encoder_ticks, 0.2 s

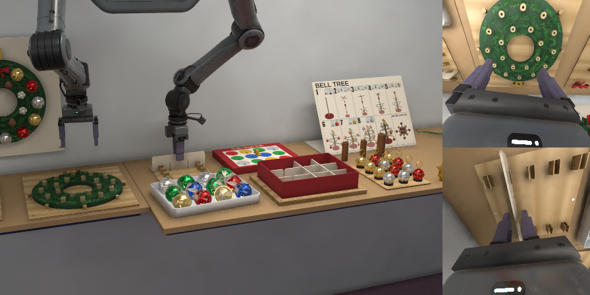R joints 37 25 -99 77 -43 -38 30, 284 -121 55, 0 0 -100, -99 -17 0, 24. L joints -52 3 -10 123 17 -70 -7, 119 220 179, 0 0 -100, 0 100 0, 94. Torso joints 705. Base. Camera -1883 118 818, 93 -17 -32, -18 -98 0
2466,2328,926,2919,1555,1621,2385,24,1458,2087,1938,3445,2237,1248,1969,94,705,0,0,2048

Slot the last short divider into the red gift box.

2467,2328,927,2918,1555,1623,2384,0,1458,2087,1938,3445,2236,1248,1969,94,705,0,0,2048
